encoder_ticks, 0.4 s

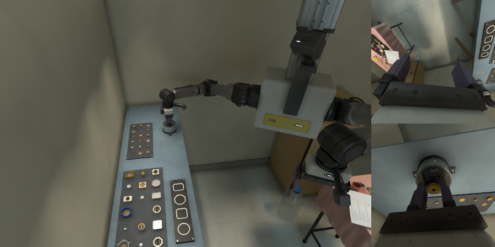R joints -63 34 76 114 70 -100 -153, 44 -660 80, 0 0 -100, 85 53 0, 31. L joints 117 16 -100 71 -65 97 -125, 580 61 386, 0 0 -100, 0 -100 0, 94. Torso joints 338. Camera 1078 -129 914, -74 -30 -60, -36 93 -1
1328,2436,2907,3347,2845,911,312,31,3378,2230,915,2860,1309,3147,623,94,338

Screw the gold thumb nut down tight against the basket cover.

1337,2435,2909,3345,2843,901,233,13,3378,2230,915,2861,1310,3147,624,94,338
